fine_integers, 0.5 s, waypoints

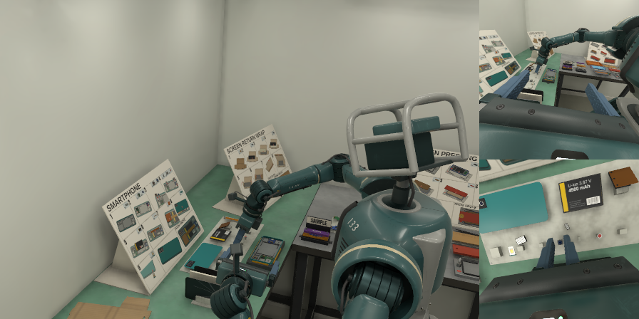R 515 -312 44, 32 1 -95, 4 -100 0, 19. L 346 109 255, 5 -99 -10, -99 -4 -10, 110. Base. Camera 67 1150 936, 28 -89 -36, -94 -32 6
51518,-31165,4414,-30929,-597,-5143,1900,34589,10851,25507,12750,-13324,12660,11000,0,0,0

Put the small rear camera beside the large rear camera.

51501,-31068,2645,-30929,-595,-5126,1900,34580,10862,25489,12745,-13320,12660,11000,27,2,4
